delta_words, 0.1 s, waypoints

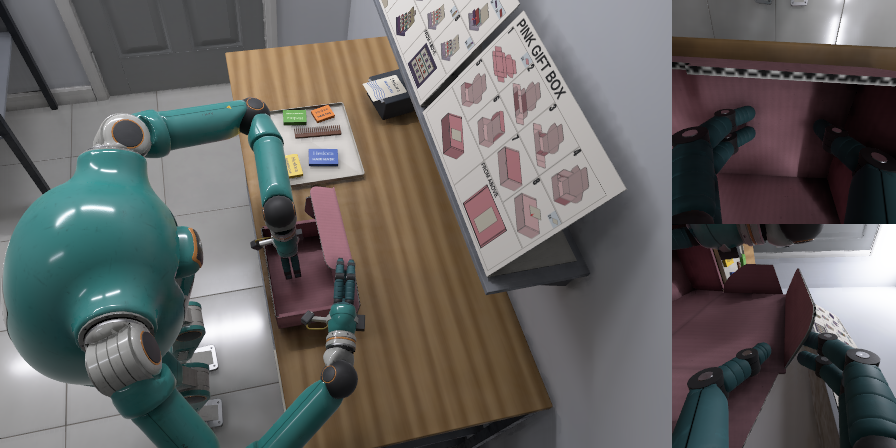R 90 1072 520, 6 2 100, -3 -100 3, 27, tips 0 -22 145, 12 23 147, -12 21 146. L -33 1279 648, 10 100 0, -21 2 98, 59, tips 0 39 146, 12 -37 147, -12 -37 146. Base. Camera 2120, 6 86 51, 100 -7 0

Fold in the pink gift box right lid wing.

R right 17 near 44 ccw 4 tipleft 28 close 1t500499500i500496499m500500500 L left 1 down 8 away 1 tipaway 1 open 9t500502500i500484501m500500500 B501500500
